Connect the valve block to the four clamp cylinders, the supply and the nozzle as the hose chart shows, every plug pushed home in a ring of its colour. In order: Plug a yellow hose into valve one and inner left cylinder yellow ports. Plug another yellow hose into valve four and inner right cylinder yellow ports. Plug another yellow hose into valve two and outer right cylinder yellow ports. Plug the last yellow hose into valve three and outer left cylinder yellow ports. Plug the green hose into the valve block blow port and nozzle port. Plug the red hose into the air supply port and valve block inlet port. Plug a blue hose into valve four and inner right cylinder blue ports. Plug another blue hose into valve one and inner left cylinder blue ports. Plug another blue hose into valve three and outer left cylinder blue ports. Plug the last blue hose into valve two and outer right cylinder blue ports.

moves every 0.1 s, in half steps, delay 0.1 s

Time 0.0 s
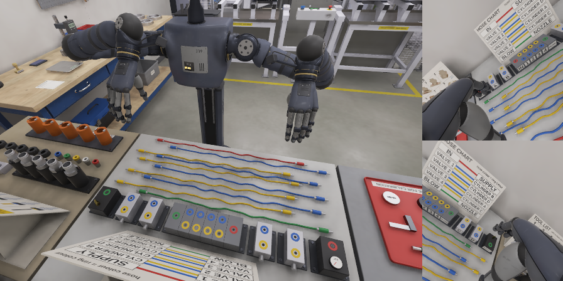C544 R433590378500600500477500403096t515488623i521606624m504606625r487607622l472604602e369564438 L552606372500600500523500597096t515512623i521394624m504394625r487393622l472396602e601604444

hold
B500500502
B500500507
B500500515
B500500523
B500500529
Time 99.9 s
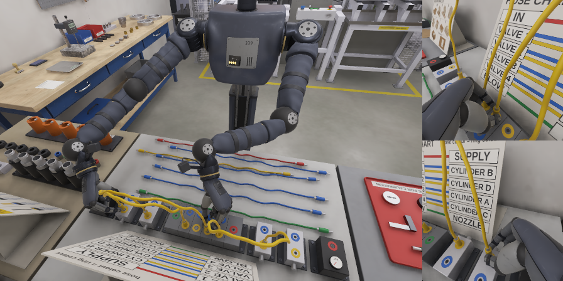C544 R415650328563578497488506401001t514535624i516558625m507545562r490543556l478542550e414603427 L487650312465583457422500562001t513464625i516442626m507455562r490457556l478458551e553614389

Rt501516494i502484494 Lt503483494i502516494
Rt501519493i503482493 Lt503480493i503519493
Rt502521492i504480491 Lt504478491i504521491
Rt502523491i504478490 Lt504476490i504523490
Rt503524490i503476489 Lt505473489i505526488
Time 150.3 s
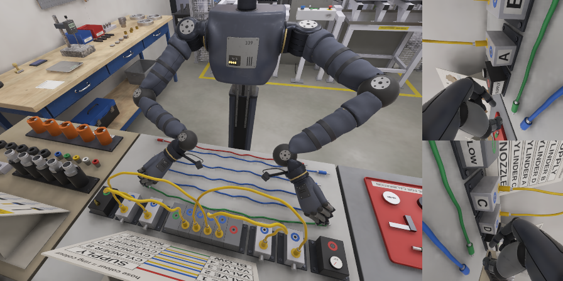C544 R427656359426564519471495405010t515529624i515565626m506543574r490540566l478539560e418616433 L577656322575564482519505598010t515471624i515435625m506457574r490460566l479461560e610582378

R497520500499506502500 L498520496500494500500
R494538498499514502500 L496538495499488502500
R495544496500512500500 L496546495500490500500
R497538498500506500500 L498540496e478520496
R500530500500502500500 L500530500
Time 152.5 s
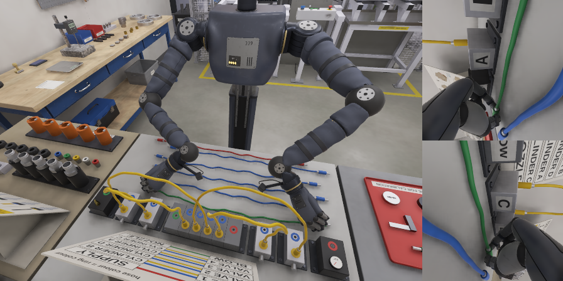C544 R426667359427564525463495407001t514534624i516558626m506544569r490540561l479540555e423620433 L576667321575564486513506599000t514465624i517442625m506457571r490460563l479460557e603589378

Rm500500497l500500498 Li502515494m500500497r500500497l500500498
Rm500500497r500501497l500501498 Lm500500497r500500497l500500498
Rm500500497
R501500498t503511497i502489497m500501498l500501499 Lt503483493i503518492m500500497r500499497l500499498
R506494499t503513496i502488496m500501498r500501499l500501499 L496496502t504478491i504522490m500500497l500499498
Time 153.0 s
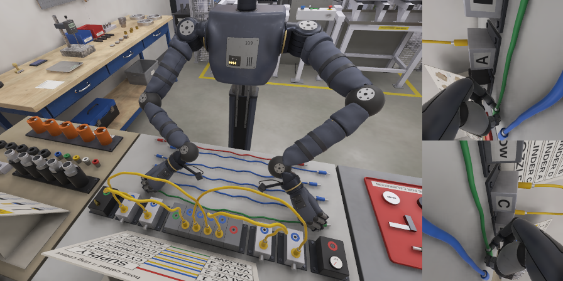C544 R426667359427564525463495407002t514534624i516558625m507544565r490541558l478541552e423620433 L576667321575564486513506599000t514465624i517442625m506457567r491460559l479460553e603589378

R510488497t503512496i502489496l500501499 L490490503m500500497l500499498
R510478497498500499500r500501499l500501499 L489476502502500501500t503480493i503520492m500499498r499499499
R507468498498500493500t502512496 L490464503502500507500t502487496i502513495m500499498l500499499
R503456500493500482500 L493450502503500520500t503490497i502510497r500499499
R499448502489498472500m500500499r499501499e462478517 L493442502503502530500m500499499r500499499e553456512
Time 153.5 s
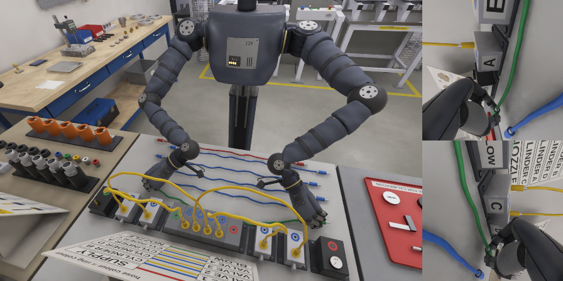C544 R428662358430567524463495407002t514534624i516557625m507545563r490542557l478542551e421619433 L574662322573567487513505599001t513465624i516443625m506455563r490459557l478459551e607585378

R498450503487498468500 L495446504504502535500r500498499
R495458504488498466500 L495456504505502536500
R492466504489498464500 L493464502507502538500
R490472503490498463500 L492468501510502537500
R489476504493498462500 L489474504512504534500
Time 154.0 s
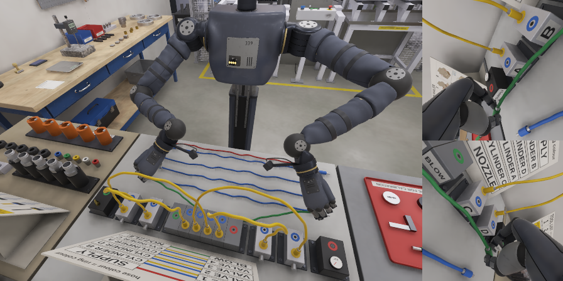C544 R428651358454588514463496407002t514534624i516558625m507545563r489543556l478542551e411614441 L571650322546588490513504599002t515465624i516442625m506455563r490457556l478458551e622577384

R489480504495498464500 L486478505515504534500
R489484504497498463500 L484480505515502534500
R486486505500500463500 L481484506517500535500t501490497e519490514
R486488505500500463500 L477488508518500533500e514492511
R486490505500500463500 L475490506518500533500t501489497i501512496e514496511
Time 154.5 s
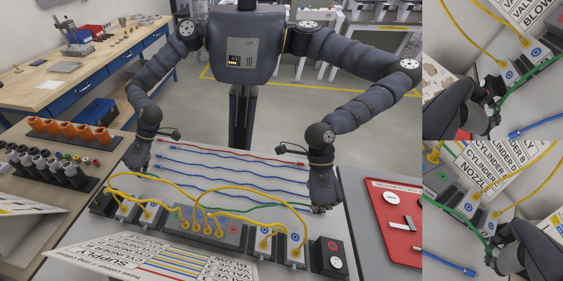C544 R426646359490599511465507407002t514534624i516558625m507545563r489543556l478542551e404611449 L565645325513599505515493599002t514466624i516442625m506455563r490457556l478458551e629575389

R482494507500502463500 L471492509518500533500t501490497i501511496e511500508
R480494507497502463500 L470492510518500533500t502488496i502512495
R480496507497502463500 L466496512517500535500t502489497i502510496
R478496509495504464500e485492534 L462498514515498534500
R480498510492504464500e484494538 L456500515512496534500
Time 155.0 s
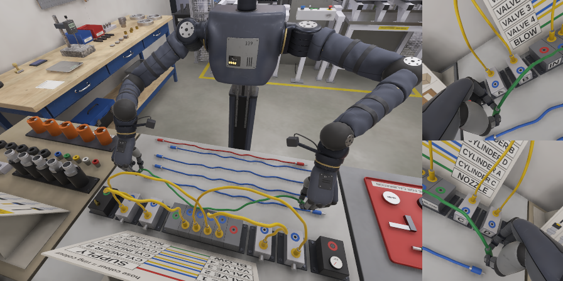C544 R422645361522597509467516407002t514534624i516558625m507545563r489543556l478542551e400610457 L556643328485597519518484597002t514466624i516443625m506455563r490457556l478458551e631576391

R477500510492504464500 L451500516510496537500
R477502510489504464500 L447500518508498536500
R476502509489504464500 L441500519508498536500t502488496i502512496
R474504511489502464500 L430504523508498536500t501490497i501511497
R474504511488502469500 L418504524506498532500e481520488
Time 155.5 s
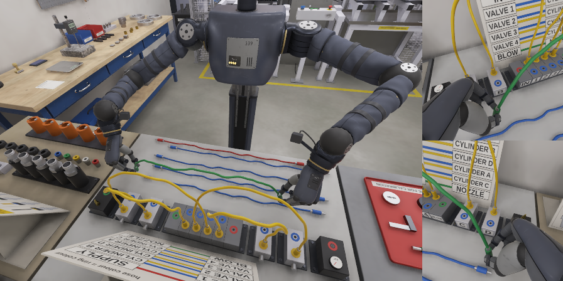C544 R417645364556583499470518406002t514534624i516558625m507545563r489543556l478542551e398611467 L538643334451583527522482596002t514465624i516442625m506455563r490457556l478458551e630582391

R475504506493502480500 L406502522503498522500i501511496
R474502501494500491500t501511497i502488496 L398500519500500513500
R476500492495500496500 L394500511498502506500
R475500486496500499500 L393500503496502502500
R474500481496498502500 L392500497494502501500e419514462
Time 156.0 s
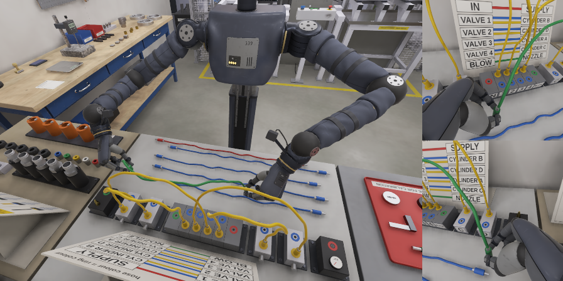C544 R411645363564577494472516405002t514534624i516557626m507545563r489543556l478542551e399612468 L512643338442576528525484596002t514466624i516443625m506455562r490457556l478458551e615588382

R474500478496498502500 L392500494494502501500t502488496i502512495
R475500476496500502500 L394498491494500501500t502486495i503514494
R475498474496500502500 L396498490496500502500t502483494i503517493
R473498472496498502500 L395498487496500502500t502481493i503519492e402508482
R474500471494498501500 L396500485494500501500t503479492i503521491e400504488
